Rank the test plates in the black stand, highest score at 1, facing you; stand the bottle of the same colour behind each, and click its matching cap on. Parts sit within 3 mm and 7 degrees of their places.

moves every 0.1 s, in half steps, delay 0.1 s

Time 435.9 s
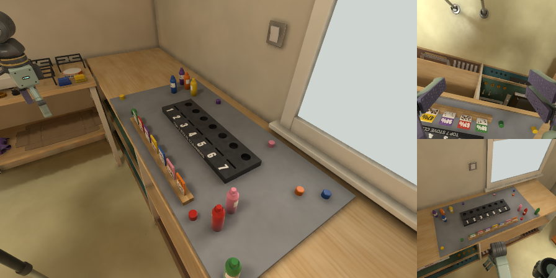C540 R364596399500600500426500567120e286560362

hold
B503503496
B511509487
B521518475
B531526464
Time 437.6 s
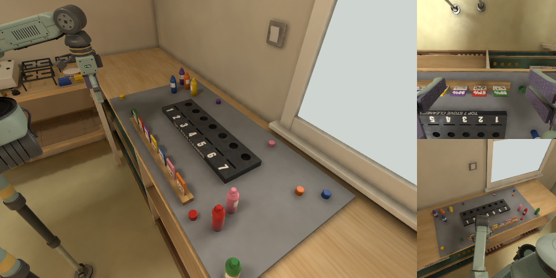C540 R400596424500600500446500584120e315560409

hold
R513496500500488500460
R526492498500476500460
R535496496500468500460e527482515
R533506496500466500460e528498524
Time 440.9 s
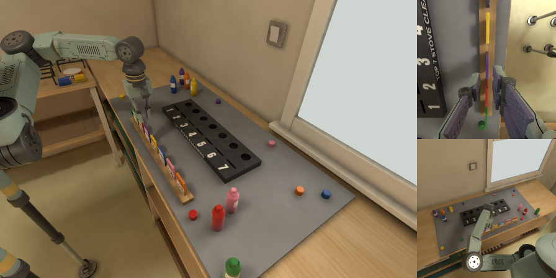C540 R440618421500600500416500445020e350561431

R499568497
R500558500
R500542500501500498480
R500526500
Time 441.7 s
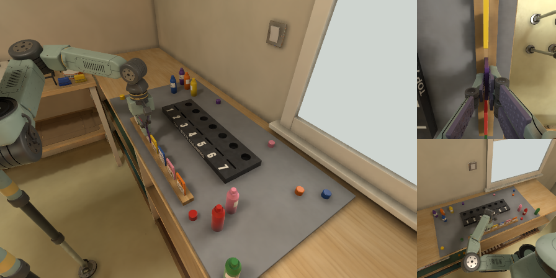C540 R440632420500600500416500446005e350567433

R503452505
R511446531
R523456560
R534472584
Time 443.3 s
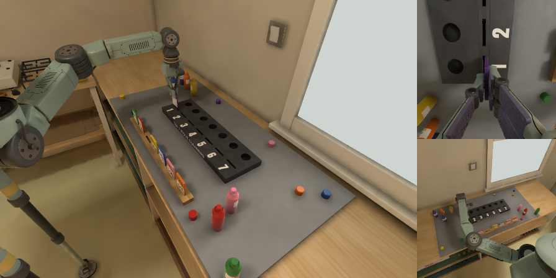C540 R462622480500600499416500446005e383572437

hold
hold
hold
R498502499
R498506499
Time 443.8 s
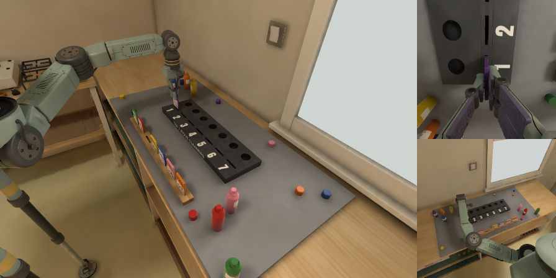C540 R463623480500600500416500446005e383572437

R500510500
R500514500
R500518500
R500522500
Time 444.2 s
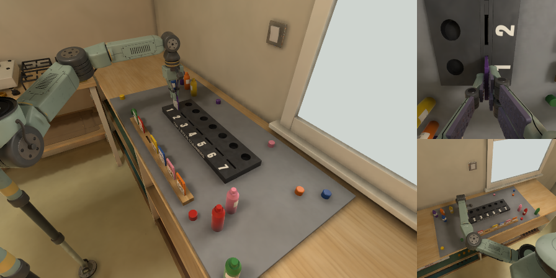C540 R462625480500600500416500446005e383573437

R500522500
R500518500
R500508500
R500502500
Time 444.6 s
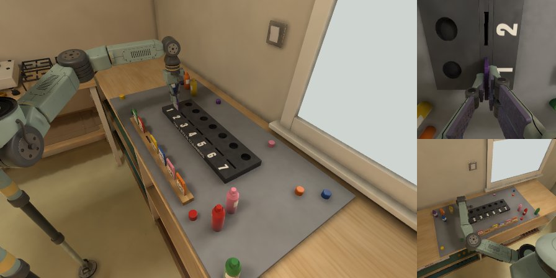C540 R462630480500600500416500446005e383575438

hold
hold
R500500500500500500510
R500500500500500500506
hold
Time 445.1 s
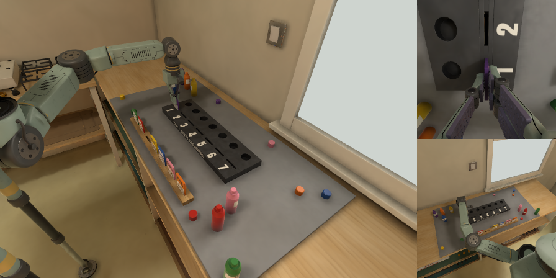C540 R462630480500600500416500446010e382575438

hold
hold
hold
R500468500
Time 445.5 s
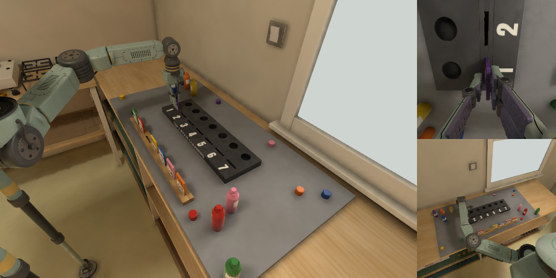C540 R462630480500600500416500446012e382575438

R496442499500500500508
R483440488
R462462475
R437480461
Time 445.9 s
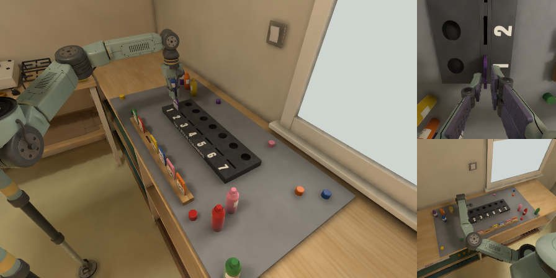C540 R460620478500600500416500446020e378570437

R420490449
R411498444
R410502441
R410504441
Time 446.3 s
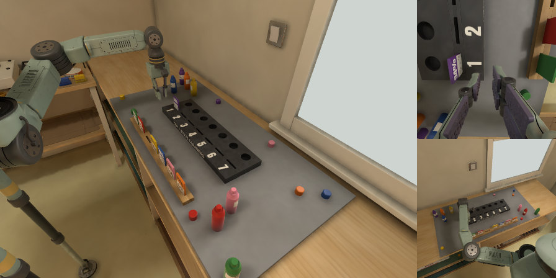C540 R444618468500600501416501446020e357567435

R411504444
R417506446
R425510451
R446516466
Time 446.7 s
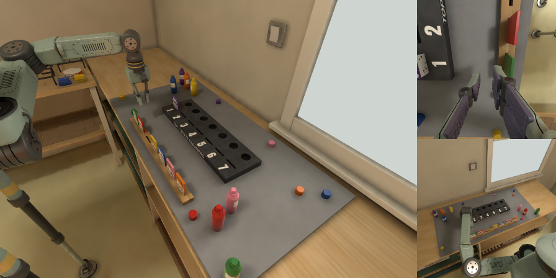C540 R426619456501600501416501446020e338567428

R463518478
R483512488
hold
hold
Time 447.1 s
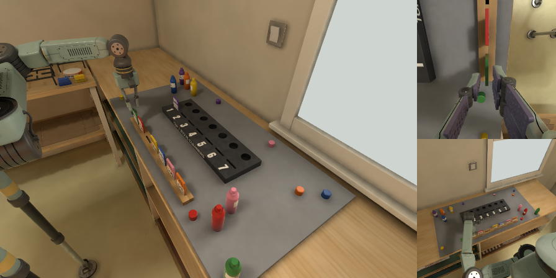C540 R419622452500600500416500446020e333568426

hold
hold
hold
R500522500
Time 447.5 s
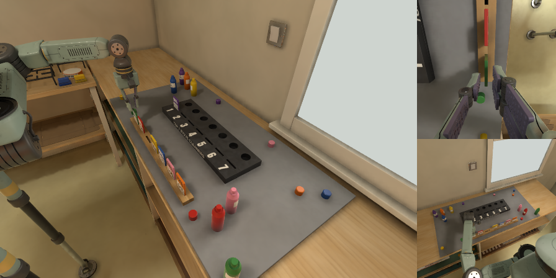C540 R419622452500600500416500446020e333568426

R500542500
R501546498
R501536498500500500480
R500522500
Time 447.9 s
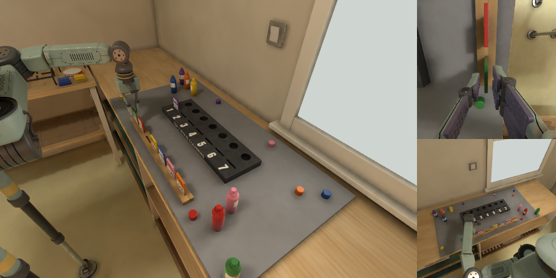C540 R419628452500600500416500446020e333571427

R500510500
R500504500
hold
hold
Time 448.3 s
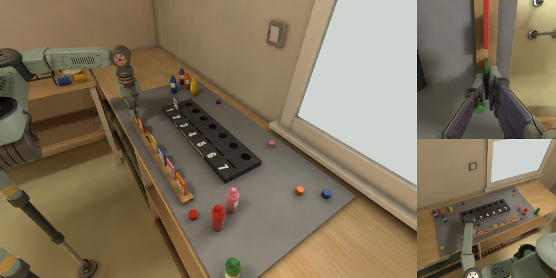C540 R419631452500600500416500446005e332572427

hold
hold
hold
R500478500
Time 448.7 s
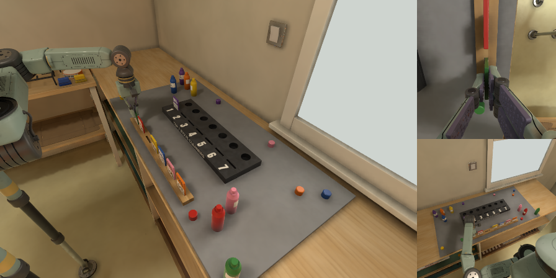C540 R419631452500600500416500446005e332572427

R506454502e508472496
R533444509e535466507
R567454515
R593470519
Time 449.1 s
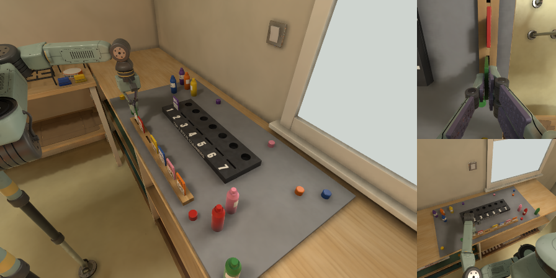C540 R424623453500600500416500446005e339567429

R602484522
R606490522
R608494524
R612494525
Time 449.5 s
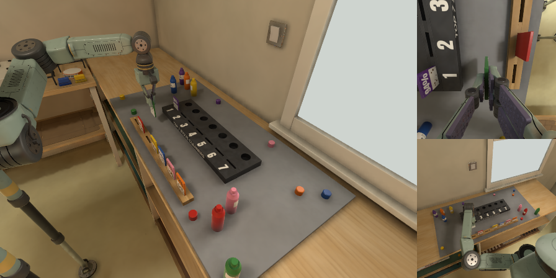C540 R445619458500600499416499446005e361566435

R608496524
R602498522
R586506519
R556520514
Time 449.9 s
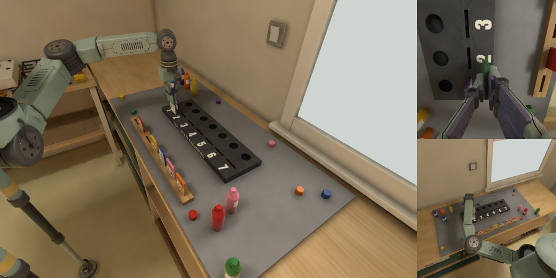C540 R467619462500600499416499446005e383568436

R529530507
R509522505
R502508501
hold
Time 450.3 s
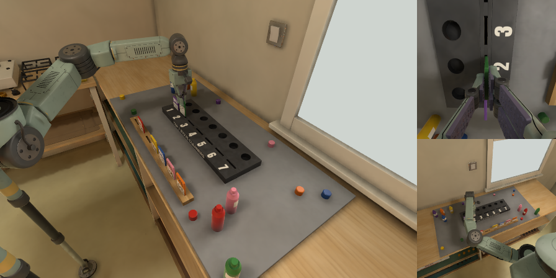C540 R473623464500600500416500446005e387570436

hold
R500504500
R502508501
R502510501
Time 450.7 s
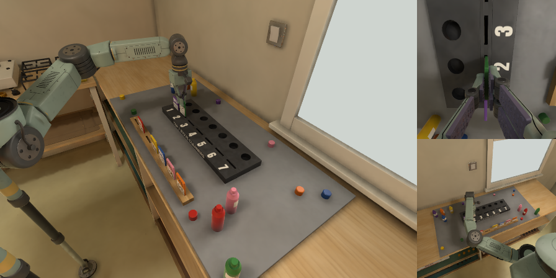C540 R473623464500600500416500446005e387570436

R500512500
R500518500
R500524500
R500522500
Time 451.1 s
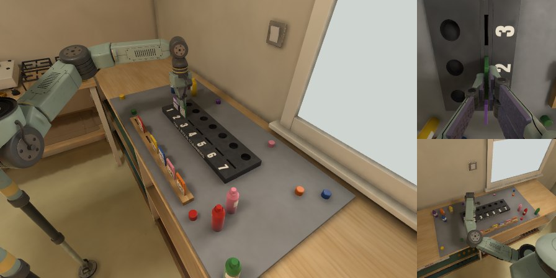C540 R473626464500600500416500446005e387572437

R500516500
R500508500
hold
hold
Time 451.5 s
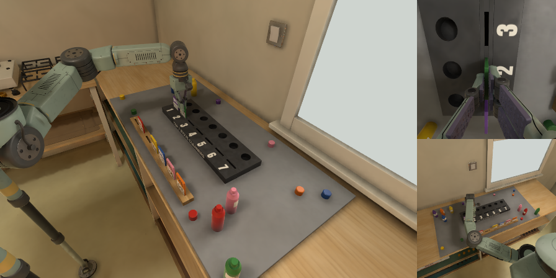C540 R473629464500600500416500446005e387573437

R500502500500500500510
R500502500500500500506
hold
hold
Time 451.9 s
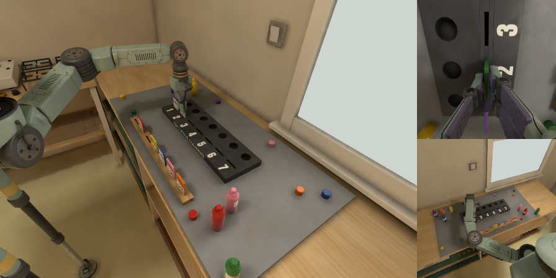C540 R473630464500600500416500446012e386573437

hold
hold
hold
hold
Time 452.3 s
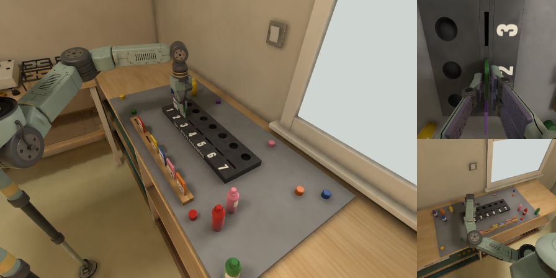C540 R473630464500600500416500446012e386573437

hold
hold
hold
R500468500
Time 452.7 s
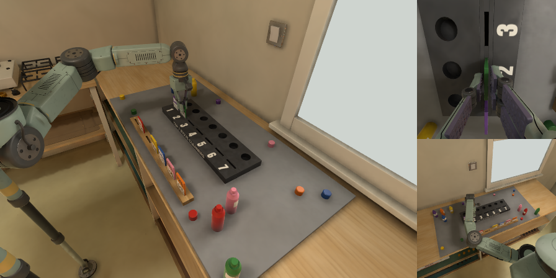C540 R473630464500600500416500446012e386573437

R499440496500500500508
R497438476
R491462451
R487480424
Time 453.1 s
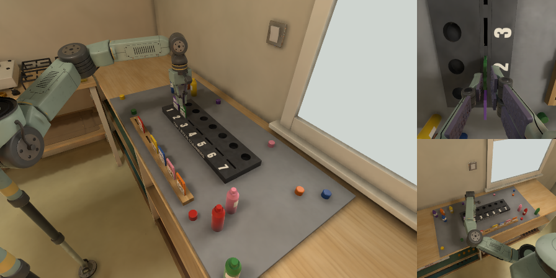C540 R472620461500600500416500446019e385567436

R483490402
R482498391
R481502389
R481504391
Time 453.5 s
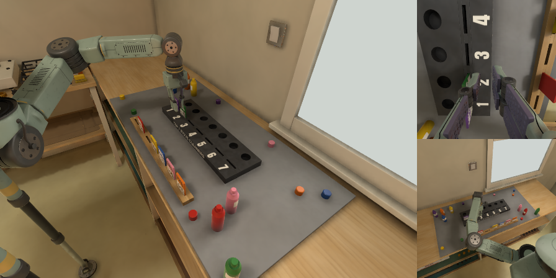C540 R469618441500600501416501446020e378564435

R482502391
R481504389e496500501
R481502389e504516506
R481504389
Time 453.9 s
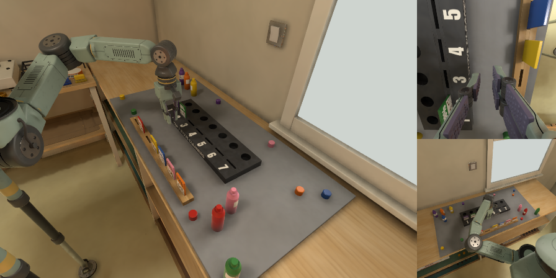C540 R465618421500600501416501446020e376562435

R482504391
R484506398
R486508412
R490514434
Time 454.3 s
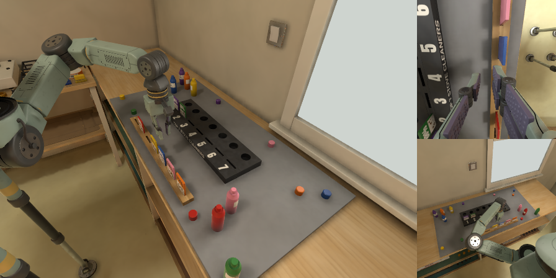C540 R461620396500600501416501446020e380561434

R493516456
R497512478
hold
hold
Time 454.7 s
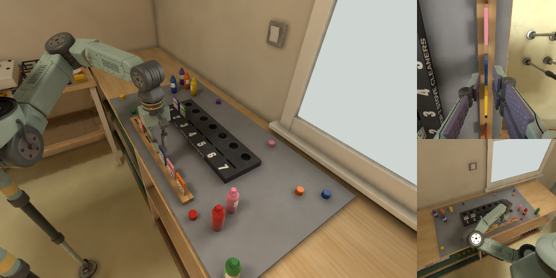C540 R460622388500600500416500446020e382561434

hold
R502520501
R503540499
R503546499
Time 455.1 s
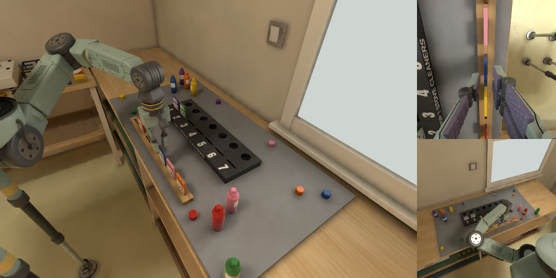C540 R460625388500600500416500446020e383563434

R502536501500500500480
R500522500
R500510500
R500504500
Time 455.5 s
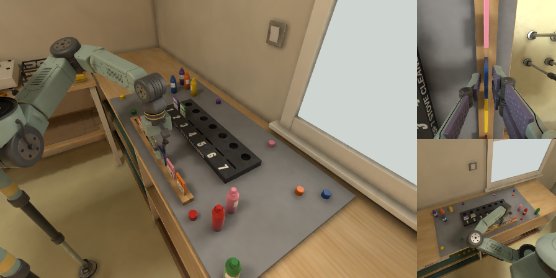C540 R460631388500600500416500446013e383565435

hold
hold
hold
hold
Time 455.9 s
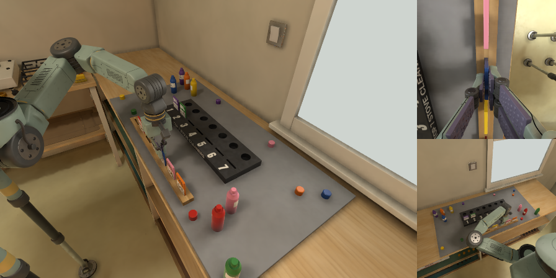C540 R460632388500600500416500446005e383565435

R500476500
R501454504
R511446531
R522458562
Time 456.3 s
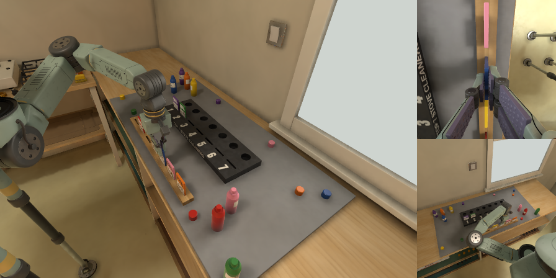C540 R460626389500600500416500446005e382562434

R533472586
R536484596
R537492600
R538494603
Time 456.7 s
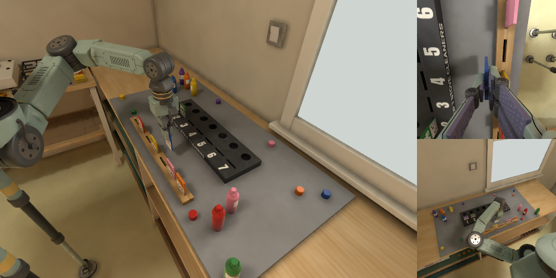C540 R466620404500600499416499446005e381563435

R538494603
R538494603
R539494601
R539496601
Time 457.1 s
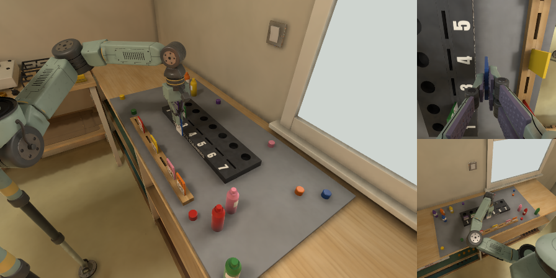C540 R475619428500600499416499446005e386567435

R535500593
R531508579
R523520554
R511528525
